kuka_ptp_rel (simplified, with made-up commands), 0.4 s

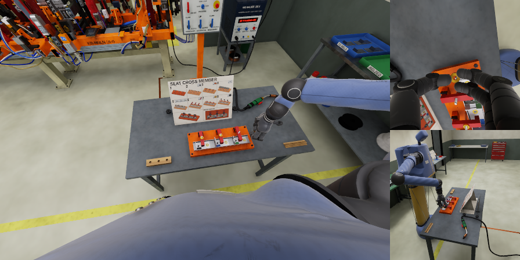R joints 79 76 -106 128 -64 -24 -23, 511 -439 99, 13 1 -99, -93 34 -12, 7, tips 0 -18 159, 15 12 161, -15 9 160. Torso joints 862. Base. Head -8 58. Camera 122 -20 843, 52 -7 -85, -14 -99 -1

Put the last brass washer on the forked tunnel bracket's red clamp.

PTP_REL {A1 1.44, A2 -10.70, A3 1.19, A4 -2.16, A5 -7.15, A6 6.12, A7 -6.49}
GRIP(0.0)
SET_base({forward -0.1, left -0.1, turn_left -0.05})
